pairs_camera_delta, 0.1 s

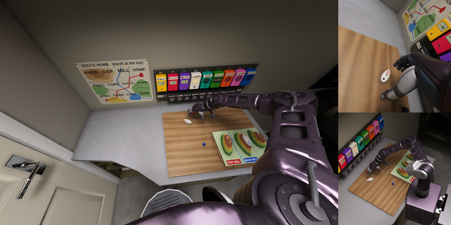R 167 29 720, 2 65 76, -89 -33 31, 67, tips 12 -1 105, 18 79 105, 3 79 105, -11 79 102, -23 81 89. Base. Head -17 50. Camera 679, 0 -64 -77

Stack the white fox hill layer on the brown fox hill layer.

position x=-27 y=-16 z=+18 rotation rx=+0.6 ry=+1.5 rz=+2.6 grip=-1 thumb thumb_x=+0 thumb_y=+0 thumb_z=+0 index index_x=+0 index_y=+0 index_z=+0 middle middle_x=+0 middle_y=+0 middle_z=+0 ring ring_x=+0 ring_y=+0 ring_z=+0 little little_x=+0 little_y=+0 little_z=+0 | base forward=+0 left=+0 turn_left=+0.0
